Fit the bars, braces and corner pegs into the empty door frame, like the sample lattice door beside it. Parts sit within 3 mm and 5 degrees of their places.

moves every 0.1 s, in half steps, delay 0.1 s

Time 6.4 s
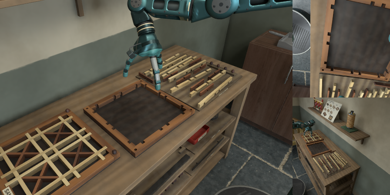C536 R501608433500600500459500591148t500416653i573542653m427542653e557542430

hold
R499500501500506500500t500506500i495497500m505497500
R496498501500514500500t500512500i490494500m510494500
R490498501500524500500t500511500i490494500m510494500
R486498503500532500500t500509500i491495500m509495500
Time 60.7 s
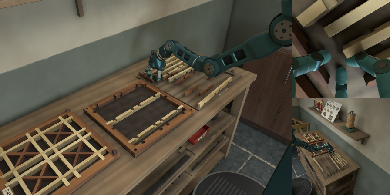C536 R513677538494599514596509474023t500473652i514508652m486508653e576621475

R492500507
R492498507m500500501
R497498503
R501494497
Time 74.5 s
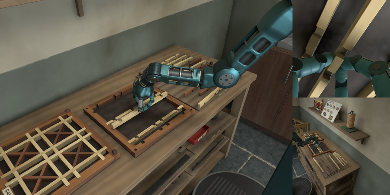C536 R495670459498600502570503428007t500478652i506503649m494503649e574608435

R500512500
R500508500
hold
hold
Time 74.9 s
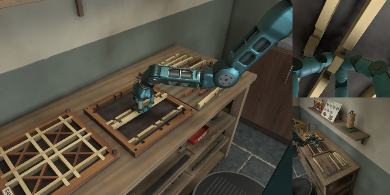C536 R495673459498600502570503428007t500478652i506503649m494503649e573608435

R500508500
R500518500
R500520500
R500516500
R500508500
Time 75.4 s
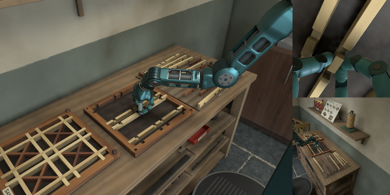C536 R495676459498600502570503428007t500478652i506503649m494503649e573608435

hold
hold
Rt500501498i499499499m503498498
Rt500492500i508505503m492505503
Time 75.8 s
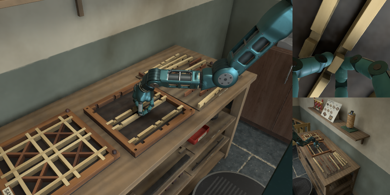C536 R495677459498600502570503428007t500478652i506503649m494503649e573608435

Rt500489500
Rt500489500m492505503
Rt500498501m495503502
Rt500504501m498501501
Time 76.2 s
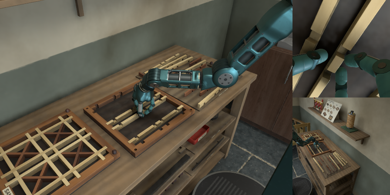C536 R495677459498600502570503428026t500467651i513508652m487508652e573608435

hold
Rt500504500m501500500
hold
hold
R500486500
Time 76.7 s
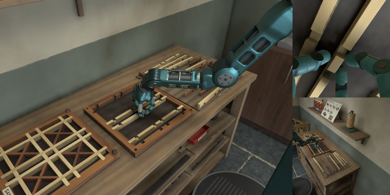C536 R495677459498600502570503428023t500473652i514508652m486508653e573608435

R500472500
R500464500
R502464504501504502500
R503466518502524510500
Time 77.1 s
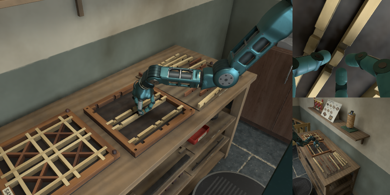C536 R495672459498600502570503428023t500473652i514508652m486508653e574608435

R503468533505546517500
R502468547504564526500
R501464556504576531500
R504464561500582532500
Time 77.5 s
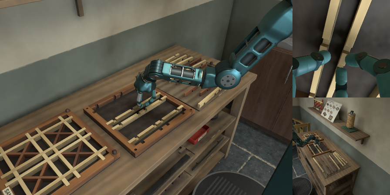C536 R495665465487599507546512412023t500473652i514508652m486508653e576609435

R502464562499582535500
R502466564495580535500
R504464563491580536500
R504464563487580536500
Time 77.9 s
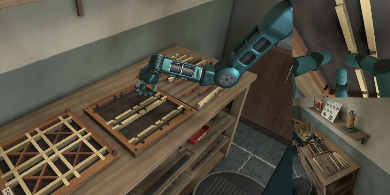C536 R496657479470594518486514402023t500473652i514508652m486508653e575609437

R505464565485580537500
R506464567481578538500
R508466568477576538500
R508466568473574539500
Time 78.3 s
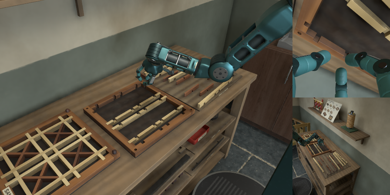C536 R496649493459587528433493426023t500473652i514508652m486508653e571605443

R511464569471572540500
R514464570467570540500
R514462570464570539500
R514462570462568539500
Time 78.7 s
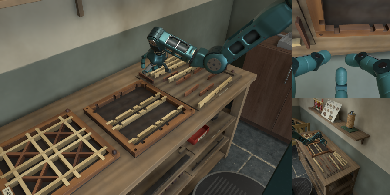C536 R499642507451580534413459473023t500473652i514508652m486508653e569601453

R515464569460568540500
R517464569456566540500
R519464568454564541500
R521464567453564539500
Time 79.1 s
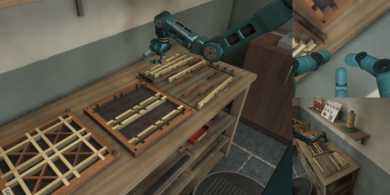C536 R502634522447576537429436530023t500473652i514508652m486508653e569596465

R522464564453564539500
R521466563451562538500
R523466562450562536500
R523464562450564536500
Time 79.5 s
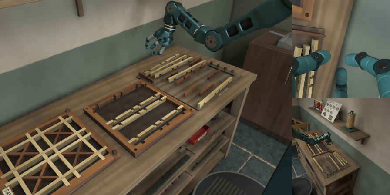C536 R506627535443573537472441576023t500473652i514508652m486508653e575590478

R524466557449564534500
R523468556450566531500
R525468555451566529500
R524468553452568526500
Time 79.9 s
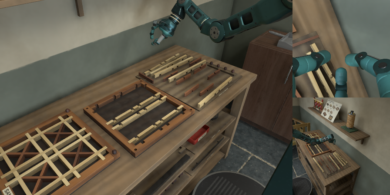C536 R511620548443573537524472593023t500473652i514508652m486508653e581585487

R523468551452570526500
R522468549453572523500
R524470548456574518500
R523468547459576515500
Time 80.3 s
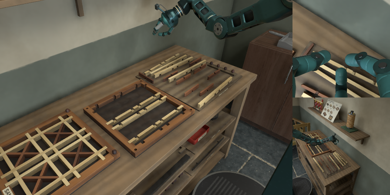C536 R516613559449577539569510571023t500473652i514508652m486508653e586584491

R523470547460578512500
R523472545460578508500
R522470543461580505500
R520470544466582501500
